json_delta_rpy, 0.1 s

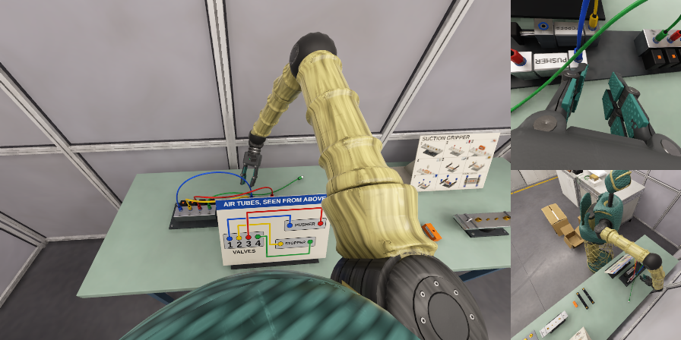R 680 -322 99, -44 50 -75, 75 66 0, 36. Base. Head -30 46. Camera 120 -42 834, 60 -35 -72, -50 -87 0

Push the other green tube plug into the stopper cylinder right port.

{"arm": {"position": {"x": -3.8, "y": -24.0, "z": -1.2}, "rotation": {"roll": -2.5, "pitch": -2.2, "yaw": -1.9}}}
